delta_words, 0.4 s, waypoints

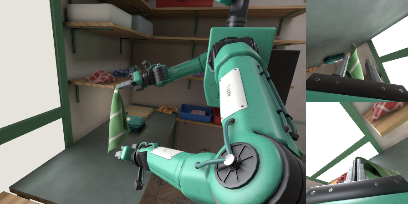R -151 167 810, -93 35 12, 29 48 83, 3. L -100 421 613, -55 48 69, -81 -50 -31, 45. Base. Camera 1387, 1 28 96, 100 -5 0

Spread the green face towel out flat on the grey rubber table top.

R right 1 away 4 tipaway 12 ccw 4 tipright 3 open 1 L right 0 B500500500
